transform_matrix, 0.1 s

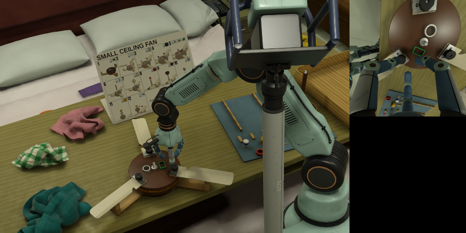R 360 329 124, 0 1 -100, 97 -26 0, 36, tips 0 -26 146, 23 13 146, -23 14 147. Base. Camera -707 728 1290, 70 -28 -65, -42 -91 -6
matrix: 0.262 0.965 0.005 0.360 0.965 -0.262 0.005 0.329 0.006 0.003 -1.000 0.124; gripper: 0.036; thumb: 0.000 -0.026 0.146; index: 0.023 0.013 0.146; middle: -0.023 0.014 0.147
base: 0.000 0.000 0.000

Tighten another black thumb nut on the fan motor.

matrix: -0.023 1.000 -0.005 0.348 1.000 0.023 -0.003 0.325 -0.003 -0.005 -1.000 0.115; index: 0.022 0.013 0.146
